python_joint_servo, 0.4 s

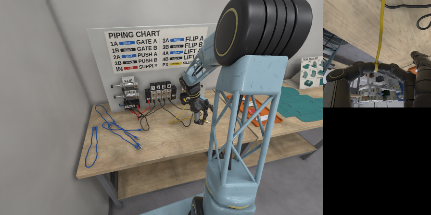R joints 20 18 7 117 -30 60 56, 523 -236 146, -27 -35 -90, 65 -75 10, 6, tips 0 -17 159, 30 94 177, 0 12 161, -30 93 177. Torso joints 468. Base. Head -16 40. Camera 22 179 749, 74 -21 -64, -28 -96 0
arm.servo_j([0.356, 0.321, 0.122, 2.035, -0.532, 1.052, 0.975])
arm.gripper.move(0.006)
arm.move_thumb(0.000, -0.017, 0.159)
arm.move_index(0.030, 0.094, 0.177)
arm.move_middle(0.000, 0.012, 0.161)
arm.move_ring(-0.030, 0.093, 0.177)
torso.move(0.468)
base.move(0.000, 0.000, 0.000)
head.move(-0.281, 0.698)

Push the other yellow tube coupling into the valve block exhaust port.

arm.servo_j([0.350, 0.208, 0.137, 1.969, -0.512, 1.171, 0.807])
arm.gripper.move(0.000)
arm.move_thumb(0.000, 0.001, 0.147)
arm.move_index(0.030, 0.095, 0.177)
arm.move_middle(0.000, -0.015, 0.141)
arm.move_ring(-0.030, 0.094, 0.176)
